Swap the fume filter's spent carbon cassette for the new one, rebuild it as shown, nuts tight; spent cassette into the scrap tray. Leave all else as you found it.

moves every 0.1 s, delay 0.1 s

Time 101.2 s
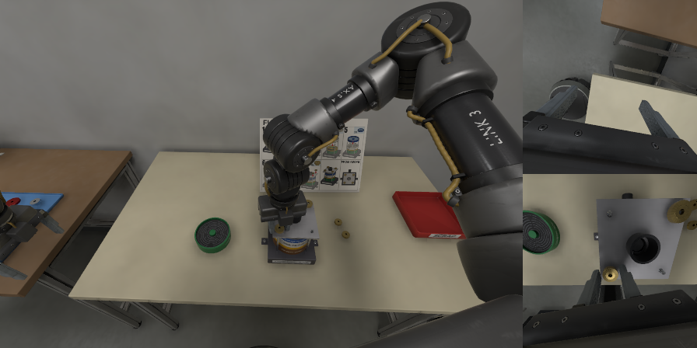C544 R512629329500600501598500518033e560523341 L359631312500600500505500600110e349540257

R501501500500513500500
R501501500500537500500
R500500500500557500500
R500500500500565500500e502503501
R500500500500567501500
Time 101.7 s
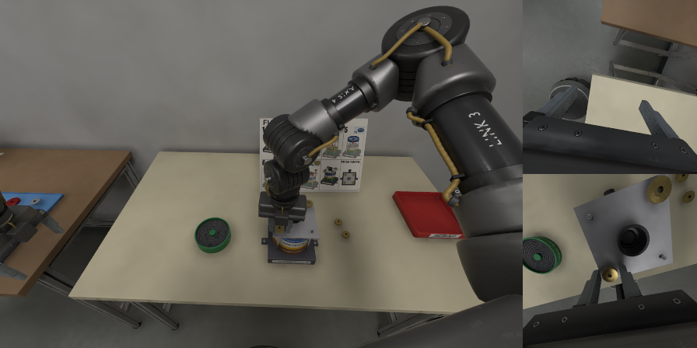C544 R512629329500600500597500477033e561525341 L359631312500600500505500600110e349540257

R500500500500567501500
R500500500500566500500e502504502
R501500500500567500500
R500500499500566500500e501502501
R500501499500567500500
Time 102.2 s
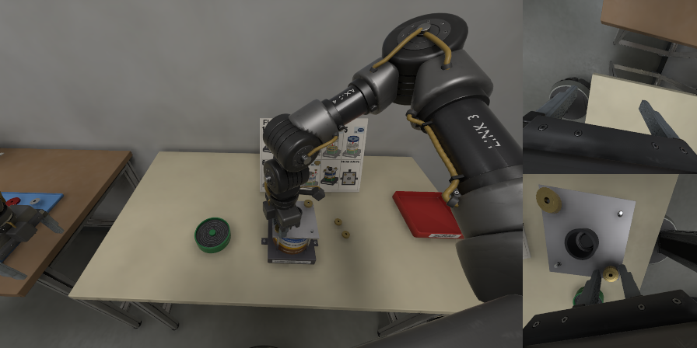C544 R512629329500600500522500403033e562526342 L359630312500600500505500600110e348540257

R500501500500566500500
R500500500500566501500e502503501
R500500500500566501500
R500500500500567500500
R500500500500567500500e501504501
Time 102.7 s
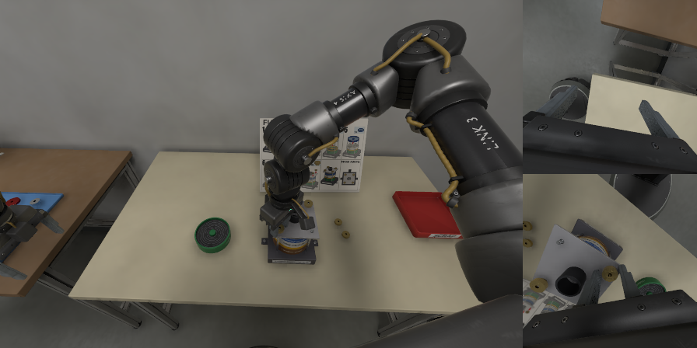C544 R512630329499600500422500438033e563528342 L359631312500600500505500600110e349540257

R500500500500567500500
R500500500500566500500
R501500500500566500500e501503501
R501500500500567500500
R500500500500567500500
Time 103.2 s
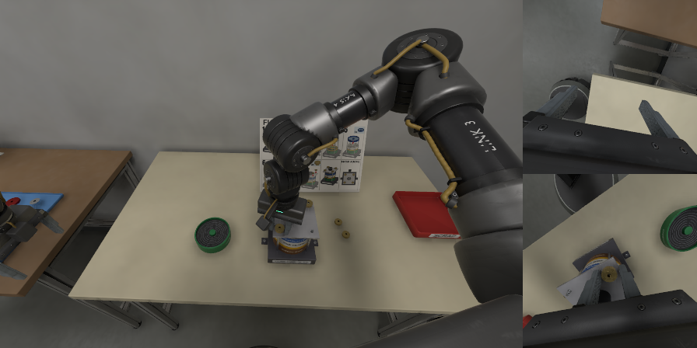C544 R512630329500600501410500543033e563531343 L359630312500600500505500600110e349540257

R500501499500566501500e502504501
R500501500500566501500
R500500500500566500500
R500500500499567500500e502503501
R500500499499554500480
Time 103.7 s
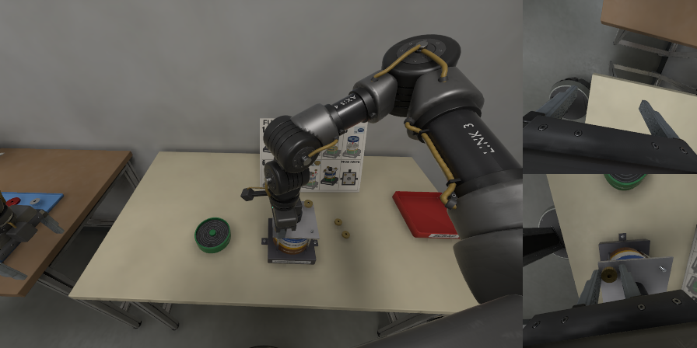C544 R512630329500600501499499600033e564533343 L359631312500600500505500600110e349540257

R501500500500529500500
R500500500500509500500
hold
hold
hold
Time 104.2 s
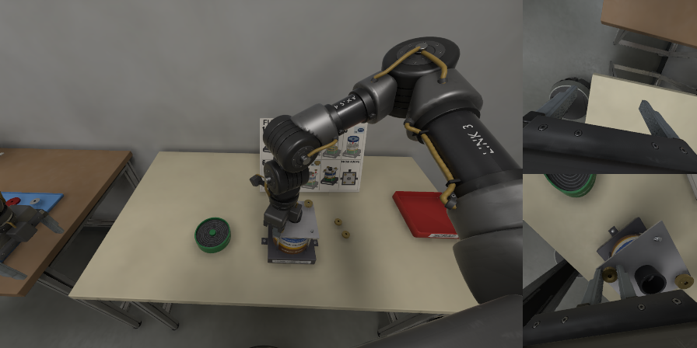C544 R512630329500600500546500589025e564533344 L359630312500600500505500600110e349540257

R500500500500487500500
R500500500500463500500
R500499500500443500500e499495499
R500499500500434500500
R500499501500434500500
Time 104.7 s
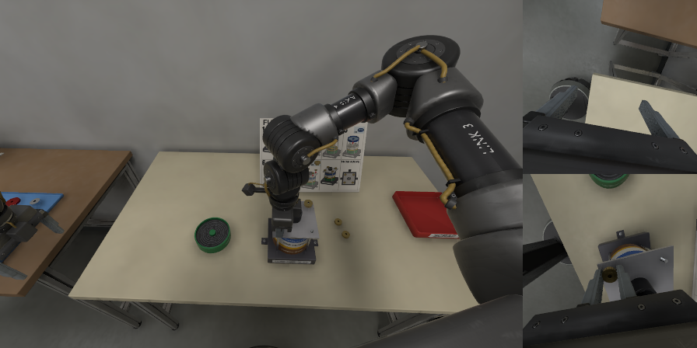C544 R512630329500600500496500600025e564533343 L359630312500600500505500600110e349540257

R500499501500433500500e500494499
R500499501500433500500
R500499501501433500500
R500499501501434500500e499495499
R500499501501434500500
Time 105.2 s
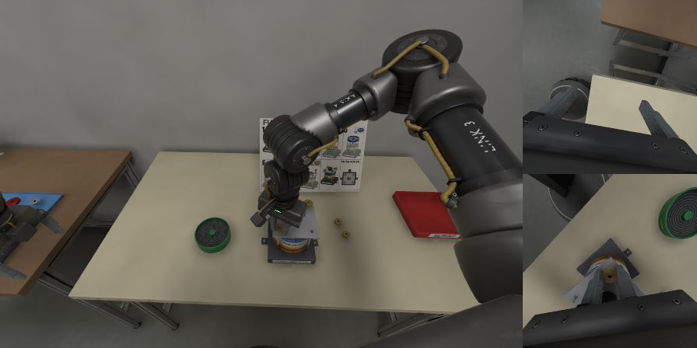C544 R512630329500600500408500539025e564531343 L359630312500600500505500600110e349540257

R500499501501434500500e497493498
R500498501501433500500
R500498501500433500500
R500498501500433500500e498494498
R500498501501433500500
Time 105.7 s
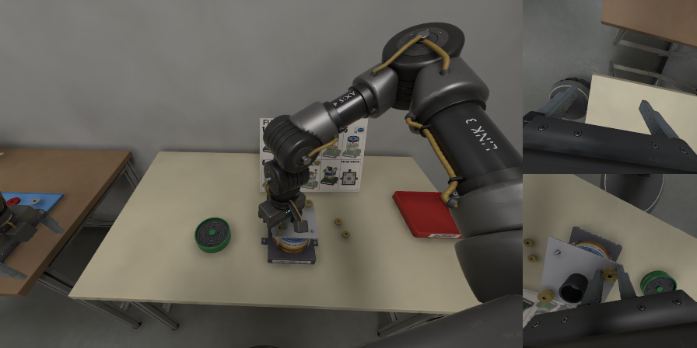C544 R512630329500600500424500435025e563529342 L359630312500600500505500600110e349540257

R500498501501434500500
R500498501501434500500e498494498
R500498501500433500500
R500498501500433500500
R500498501501433500500e498493498
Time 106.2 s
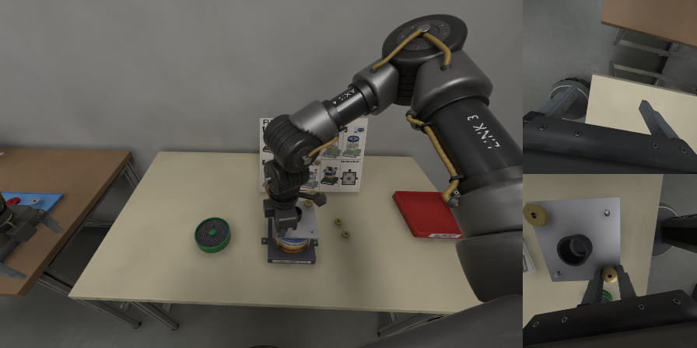C544 R512630329500600500526500403024e562527342 L359630312500600500505500600110e349540257

R500497500501434500500
R500497500501433500500
R500497500500434500500e498493498
R500497500500434500500
R500497500500447500500
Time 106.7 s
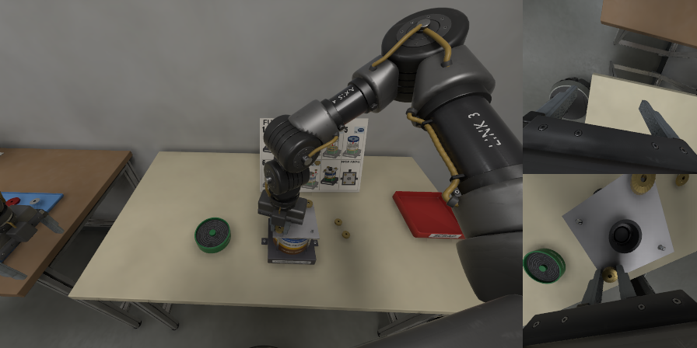C544 R512630329500600500598500481024e561525341 L359631312500600500505500600110e349540256

R500497500501470500500
hold
hold
R500497500500500500500
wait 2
R500497500500500500510
R500497500500504500509
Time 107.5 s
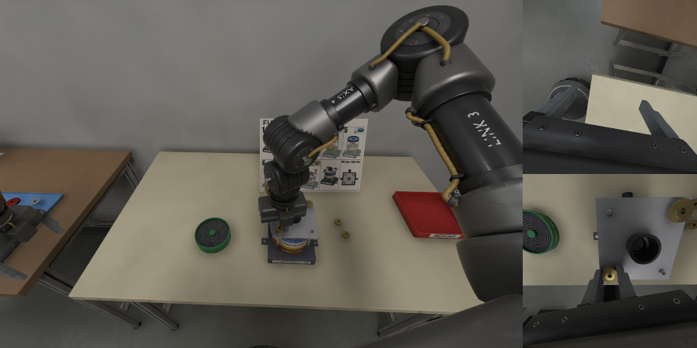C544 R512630329500600500598500518024e560524341 L359631312500600500505500600110e349540257

R500497500500525500500
R500497500500548500500e502500500
R501500499500563500500
R501501500500566500500
R500501500499566500500e502504501
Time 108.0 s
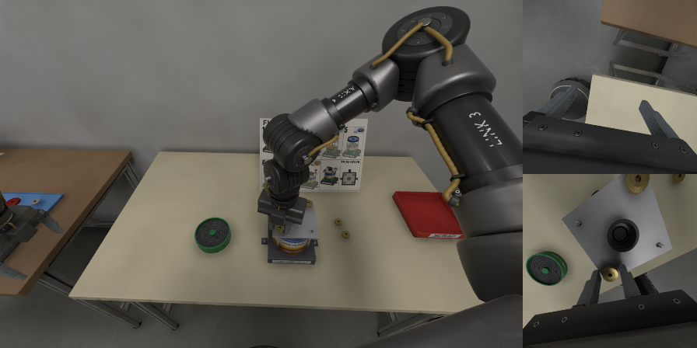C544 R512629329500600501590500456033e561524341 L359631312500600500505500600110e349540257

R500501500500566501500
R500500499500566500500
R501500499500566500500e502503501
R500500500500567500500
R501500500500567500500
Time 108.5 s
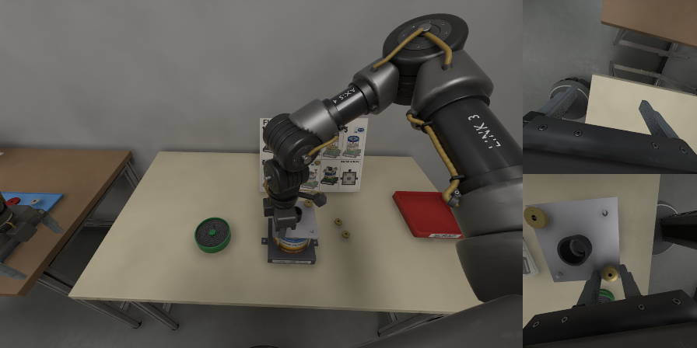C544 R512629329500600500500500400033e562526342 L359630312500600500505500600110e349540257

R500500500500567500500e503504502
R500500500500566500500
R500500500500566500500
R500501500500566500500e501503501
R500501500500566500500
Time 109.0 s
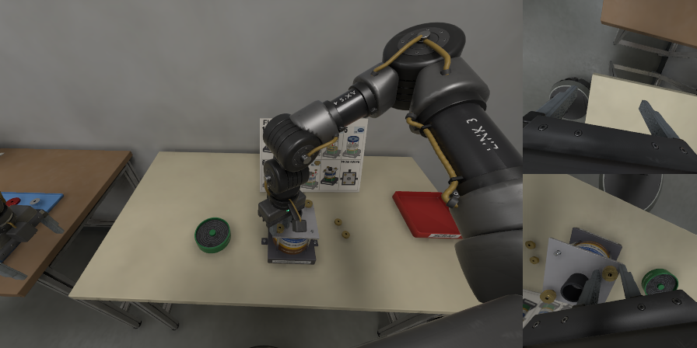C544 R512629329500600500410500456033e563529342 L359631312500600500505500600110e349540257

R500500500500567500500
R500500500500566500500
R500500500500566500500e502503501
R500500500500566500500
R500500500500567500500
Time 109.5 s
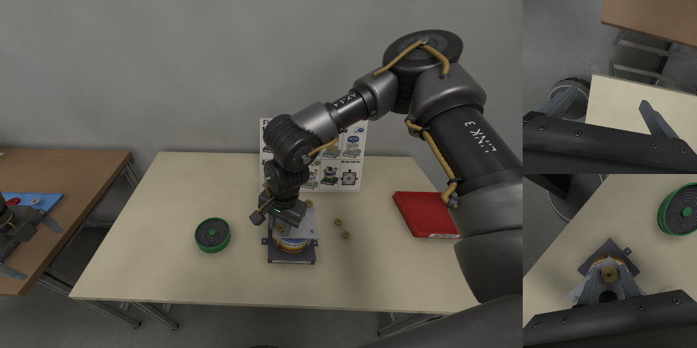C544 R512630329500600500421500562033e564531343 L359631312500600500505500600110e349540257

R500500499500567500500e501503501
R501500500500566500500
R501500500500566500500
R500500500500562500480e501503501
R500500500500542500500
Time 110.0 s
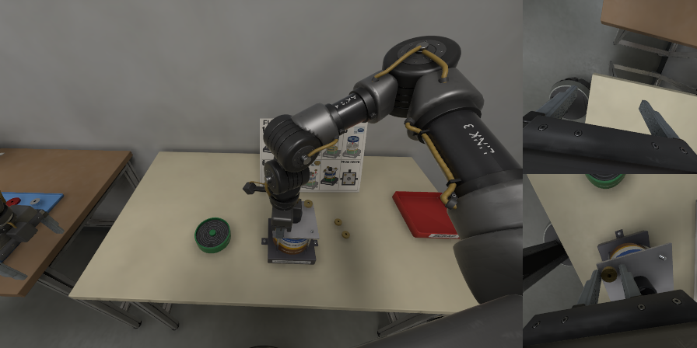C544 R512630329500600500521500598033e565533343 L359631312500600500505500600110e349540257

hold
hold
hold
hold
hold
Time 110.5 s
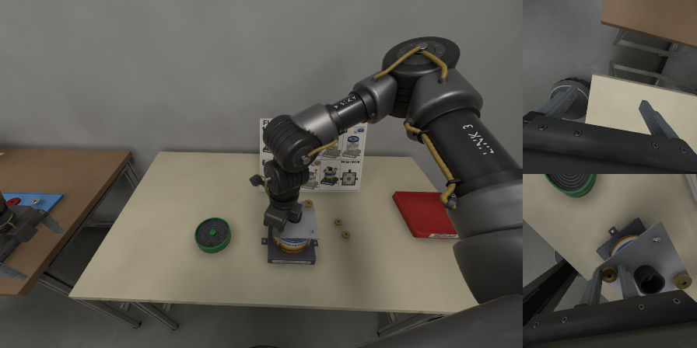C544 R512630329500600500545500589026e564533344 L359631312500600500505500600110e349540257

hold
R501500500500496500500
R501500500500476500500
R501500500500452500500
R501500500500437500500e497495498
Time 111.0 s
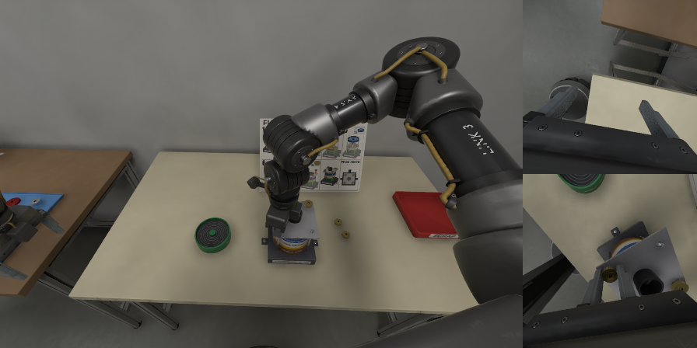C544 R512630329500600500527500596025e565533344 L359631312500600500505500600110e349540257

R501500501500434500500
R501500501500433500500
R501499501501434500500e499496499
R501499501500434500500
R501499501501434500500e497493498
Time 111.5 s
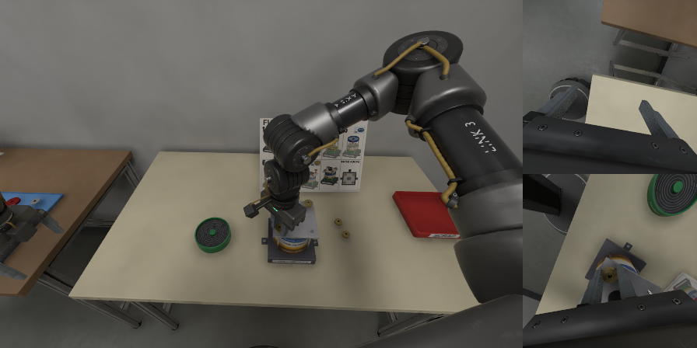C544 R512630329500600500426500567025e564532343 L359630312500600500505500600110e349540257

R500499501501433500500
R500499501501434500500
R500499501500434500500e497493498
R500499501500433500500
R500499501501433500500
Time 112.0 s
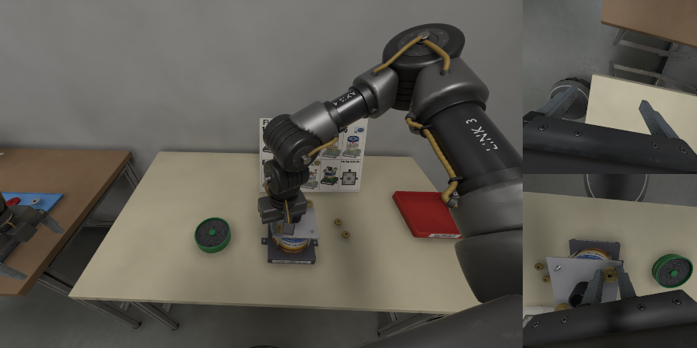C544 R512629329500600500407500463025e563529343 L358630312500600500505500600110e348540257

R500499501501433500500
R500498501500433500500e498493498
R500498501500433500500
R500498501500434500500
R500498501500433500500
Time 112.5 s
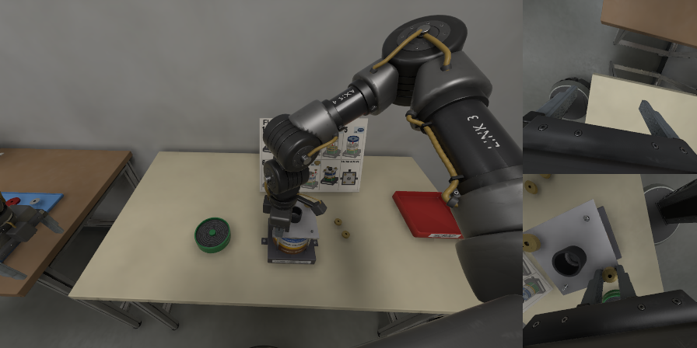C544 R512629329500600500493500400025e562527342 L359630312500600500505500600110e349540257

R500498501500433500500e498493498
R500498501500434500500
R500498500500434500500
R500498500500433500500e498493498
R500498500500433500500
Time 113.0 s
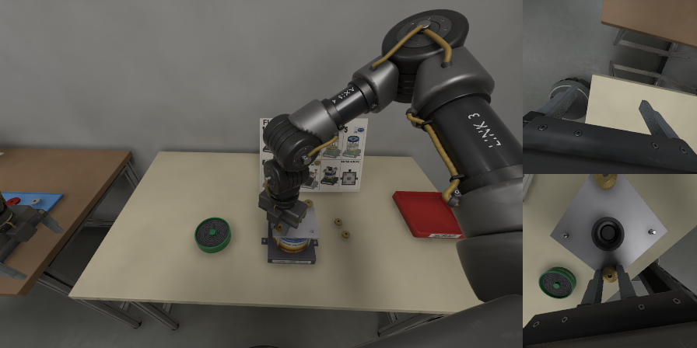C544 R512629329500600500587500450025e561525341 L359630312500600500505500600110e349540257

R500497500500437500500
R500497500500459500500
R500498500500481500500
hold
hold
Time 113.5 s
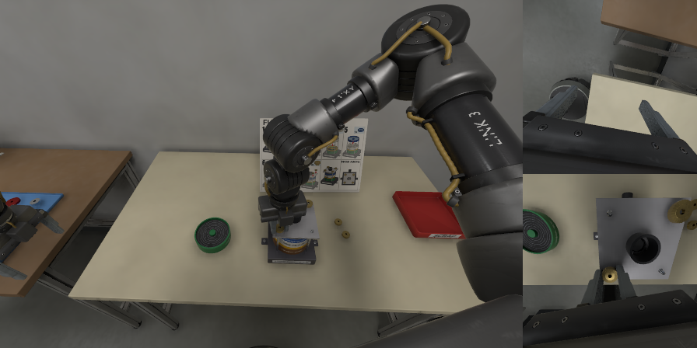C544 R512629329500600500598500519025e560524341 L359630312500600500505500600110e349540257

hold
R500498500500501500510
R500498500500501500508
hold
hold
R501500500500513500500
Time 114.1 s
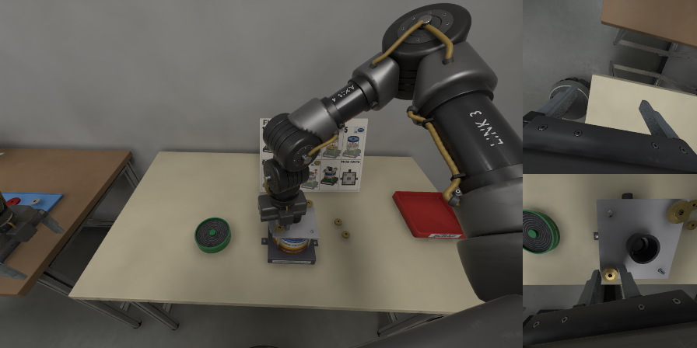C544 R512629329500600500598500519033e560524341 L359631312500600500505500600110e349540257

R501500500500537500500e501500500
R500500500500557500500
R500500499500565500500
R500500499500566501500e503504501
R500500500500566501500
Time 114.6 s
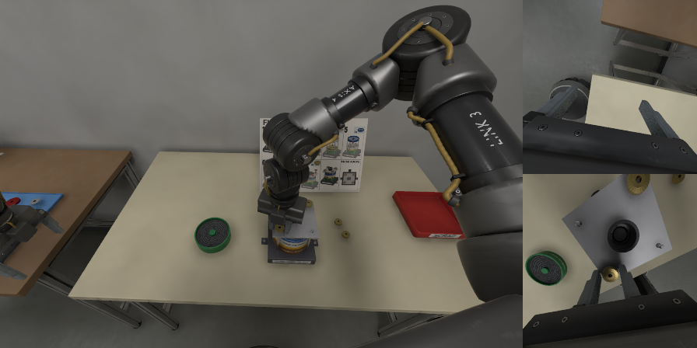C544 R512629329500600500590500456033e561524341 L359630312500600500505500600110e349540257

R501500500500566500500
R501500500500567500500
R500500500500567500500e501503501
R500501500500567500500
R500501500500566500500
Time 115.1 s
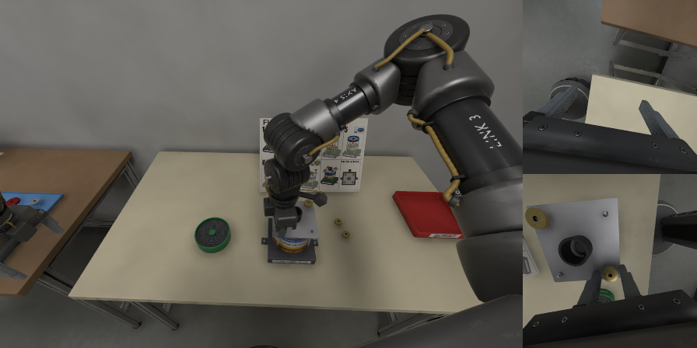C544 R512629329500600500500500400033e562527342 L359630312500600500505500600110e349540257

R500500500500567500500e501504501
R500500500500567500500
R500500500500567500500
R500500500500566500500e501503501
R500500500500567500500
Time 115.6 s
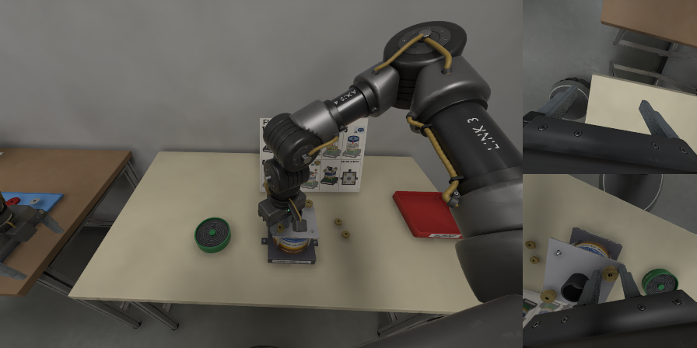C544 R512629329500600500410500456033e563529342 L359630312500600500505500600110e349540257

R500500500500566500500
R500501499500566500500e501504501
R500500500500567500500
R500500500500567500500
R500500500500567500500e501503501
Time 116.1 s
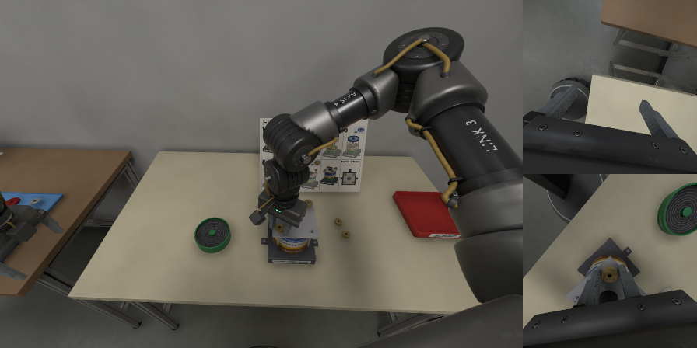C544 R512629329500600500421500562033e564530343 L359630312500600500505500600110e349540257

R501500500500566500500
R501500500500566500500
R500500500500567500500e501504501
R500500500500553500480
R500500500500530500500
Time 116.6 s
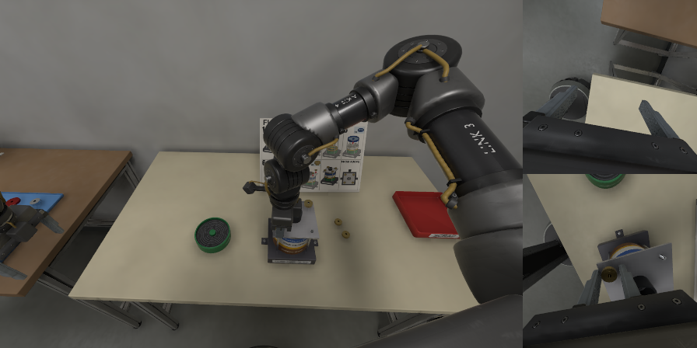C544 R512629329500600500522500598033e565533343 L359630312500600500505500600110e349540257

hold
hold
R500500501500486500500
R500500501500462500500
R500500501500443500500e499495499
